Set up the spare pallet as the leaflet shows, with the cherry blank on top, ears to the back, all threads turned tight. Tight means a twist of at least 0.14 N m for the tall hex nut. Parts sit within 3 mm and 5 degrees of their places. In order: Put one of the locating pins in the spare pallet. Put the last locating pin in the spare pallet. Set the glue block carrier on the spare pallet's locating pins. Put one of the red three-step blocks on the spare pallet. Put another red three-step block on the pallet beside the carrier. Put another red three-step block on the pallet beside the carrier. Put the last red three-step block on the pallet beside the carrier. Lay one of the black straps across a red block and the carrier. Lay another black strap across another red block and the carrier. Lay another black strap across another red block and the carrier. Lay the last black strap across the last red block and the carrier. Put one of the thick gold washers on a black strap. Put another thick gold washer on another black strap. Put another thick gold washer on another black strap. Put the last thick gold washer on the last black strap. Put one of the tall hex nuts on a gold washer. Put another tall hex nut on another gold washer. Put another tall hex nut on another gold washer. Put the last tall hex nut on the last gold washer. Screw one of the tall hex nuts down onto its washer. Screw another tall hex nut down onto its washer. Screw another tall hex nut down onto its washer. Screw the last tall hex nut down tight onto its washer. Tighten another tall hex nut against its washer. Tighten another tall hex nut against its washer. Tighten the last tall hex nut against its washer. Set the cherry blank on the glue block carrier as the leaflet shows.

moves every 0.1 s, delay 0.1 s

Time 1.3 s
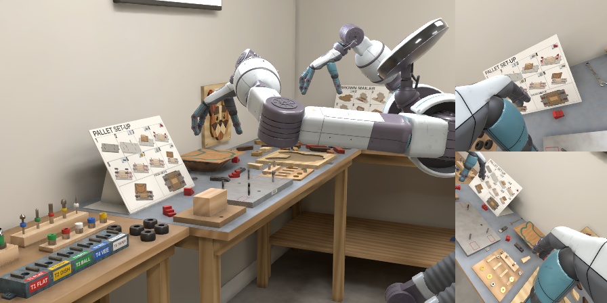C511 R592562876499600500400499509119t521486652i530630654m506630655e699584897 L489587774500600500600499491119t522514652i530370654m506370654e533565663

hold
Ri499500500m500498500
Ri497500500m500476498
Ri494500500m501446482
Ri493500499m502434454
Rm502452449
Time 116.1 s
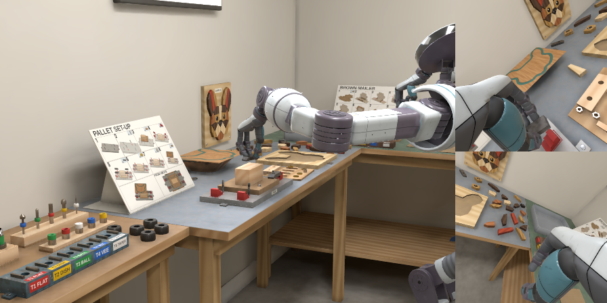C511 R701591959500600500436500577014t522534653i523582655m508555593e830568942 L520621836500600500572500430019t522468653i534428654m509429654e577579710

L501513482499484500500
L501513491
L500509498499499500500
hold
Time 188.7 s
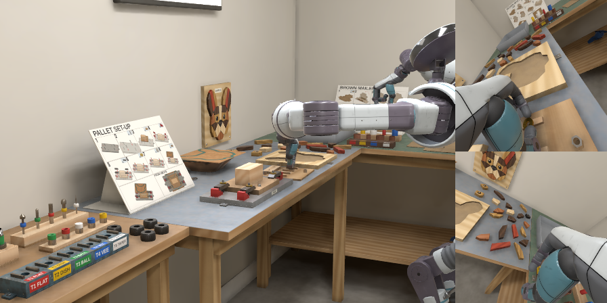C511 R681591981500600500425500566014t522534653i523582655m508555593e812568984 L564645886501600504481504402006t524461633i526423635m508446593e573574750

Lt500500499i500501499
Lt501498498i501503498m500500497
Lt501496498i501505497m500501496
L500499500
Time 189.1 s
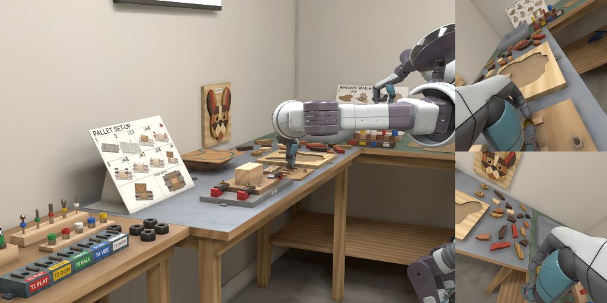C511 R681591981500600500425500566014t522534653i523582655m508555593e812568984 L564645886501600504481504402005t524461633i527424635m508446592e573574750

L500496500t500495499i501506498m500500496
L500492500m500500496
L499486499m501500496
L497480496500498500500m501500496e503492494
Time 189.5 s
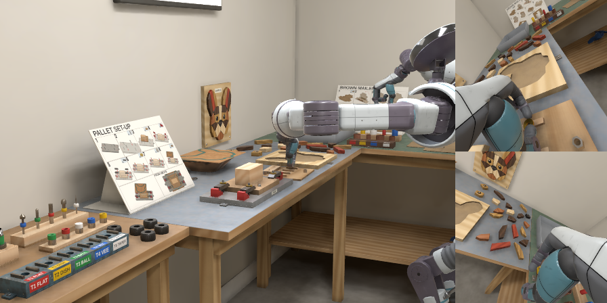C511 R681591981500600500425500566014t522534653i523582655m508555593e812568984 L564643886501600504481504402005t524461633i527425636m508446587e573574749

L488473485500493500500
L479470473500487500500m500500496
L472474462500479500500
L469480457500472500500
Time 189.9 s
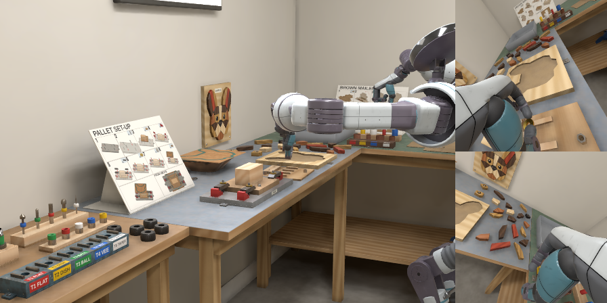C511 R681591981500600500425500566014t522534653i523582655m508555593e812568984 L559633880500600504491504401005t524460633i527425636m509446582e577572743

L467486455500468500500m500498498
L466490455500467500500
L466493456500468500500
L465495456500468501500
